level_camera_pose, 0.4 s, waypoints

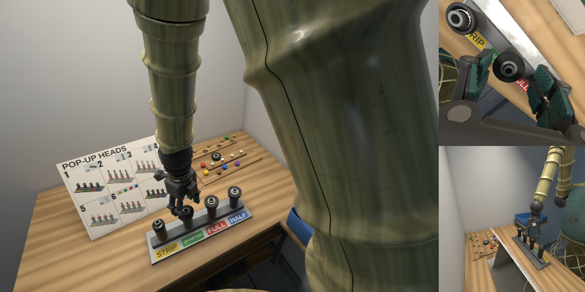R -112 553 374, 0 100 0, 54 0 84, 64. Base. Camera 712, 0 63 78, 100 0 0
R472638344500600500554500584064 B500500500

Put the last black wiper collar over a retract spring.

R478636368500600500496500600064
